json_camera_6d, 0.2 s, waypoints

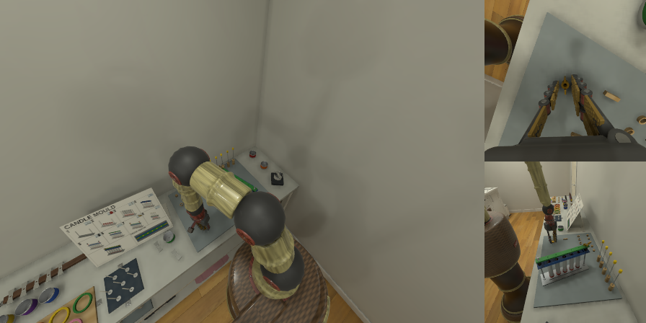R -231 404 1000, 0 65 76, -93 -28 25, 28. Base. Camera 1057, 0 -65 -76
{"arm": {"position": [-0.231, 0.404, 1.000], "rotation": [-0.375, 0.705, -0.602, -0.927, -0.284, 0.246], "gripper": 0.028}, "base": [0.000, 0.000, 0.000]}

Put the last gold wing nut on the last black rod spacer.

{"arm": {"position": [-0.230, 0.404, 1.001], "rotation": [-0.377, 0.702, -0.604, -0.926, -0.285, 0.246], "gripper": 0.009}, "base": [0.000, 0.000, 0.000]}
